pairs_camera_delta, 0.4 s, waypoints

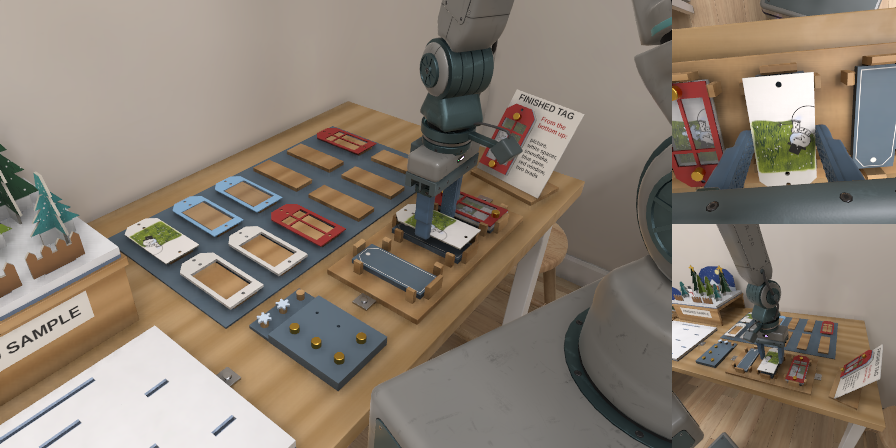R 144 -7 789, -1 81 58, -65 44 -62, 56. Base. Camera 496, 1 -82 -58

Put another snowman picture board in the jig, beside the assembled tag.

position x=+0 y=+10 z=+7 grip=-3 | base forward=+0 left=+0 turn_left=+0.0
